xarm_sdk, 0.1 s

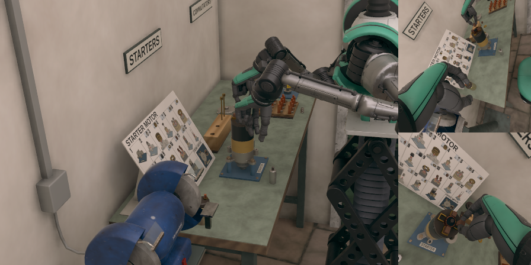R 410 -25 250, 0 1 -100, 100 -1 0, 1, tips 15 35 124, 16 57 125, 7 45 63, -10 42 56, -22 42 51. L 273 370 343, 0 -1 -100, -64 77 -1, 24, tips 15 -27 124, 23 -67 125, 6 -66 125, -10 -41 66, -21 -39 60. Base. Camera 5 1592 956, 30 -85 -44, -95 -31 -5
right.set_servo_cartesian([409.6, -24.7, 249.8, 179.8, -0.5, 89.5])
right.set_gripper_position(13)
right.move_thumb(15.0, 34.6, 124.2)
right.move_index(15.9, 57.0, 125.4)
right.move_middle(6.6, 45.2, 62.9)
right.move_ring(-10.0, 42.2, 56.0)
right.move_little(-21.9, 42.0, 50.7)
left.set_servo_cartesian([273.2, 370.0, 343.3, -179.6, -0.1, -140.0])
left.set_gripper_position(216)
left.move_thumb(14.7, -27.4, 124.0)
left.move_index(23.4, -67.2, 125.0)
left.move_middle(6.2, -66.5, 124.7)
left.move_ring(-9.8, -40.5, 66.0)
left.move_little(-21.1, -39.2, 59.8)
base.move(0.0, 0.0, 0.0)

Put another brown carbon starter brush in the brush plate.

right.set_servo_cartesian([410.1, -26.5, 242.5, 179.9, -0.5, 89.6])
right.set_gripper_position(0)
right.move_thumb(15.9, 43.1, 121.7)
right.move_index(17.0, 48.0, 122.5)
right.move_middle(6.6, 44.6, 63.3)
right.move_ring(-10.5, 41.7, 56.6)
right.move_little(-21.4, 41.6, 51.0)
left.set_servo_cartesian([273.0, 370.4, 343.2, -179.6, -0.1, -140.0])
left.set_gripper_position(217)
left.move_thumb(14.5, -27.3, 124.0)
left.move_middle(6.2, -66.6, 124.7)
left.move_little(-20.8, -39.2, 59.9)
base.move(0.0, -0.2, 0.0)
